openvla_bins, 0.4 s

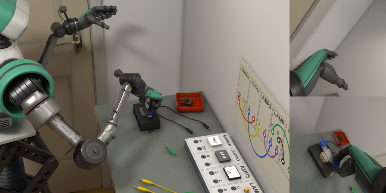R 16 56 1946, 0 83 56, 76 -36 54, 14, tips 11 32 124, 24 60 124, 8 63 126, -10 40 60, -21 40 54. L -144 -329 2013, 98 18 -12, -21 76 -61, 96, tips 15 12 123, 21 -106 124, 4 -106 125, -13 -107 122, -28 -104 102. Camera 1242, 0 -82 -57

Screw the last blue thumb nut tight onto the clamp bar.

128 128 128 128 145 138 0 129 128 128 128 128 128 128 128 128 128 129 127 127 129 126 128 128 128 128 128 128 255 128 128 128 128 128 128 128 128 128 128 128 128 128 128 128
